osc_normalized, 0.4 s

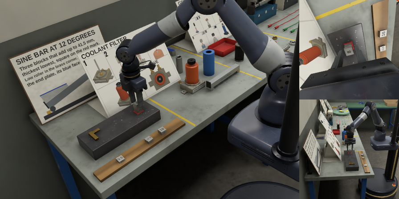R 478 325 96, 0 -1 -100, -100 0 0, 38. Base. Camera -366 861 787, 67 -48 -57, -64 -76 -12

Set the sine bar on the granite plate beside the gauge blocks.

[-0.003, -0.005, 0.037, 0.000, 0.000, 0.000, 0.20, 0.000, 0.000, 0.000]
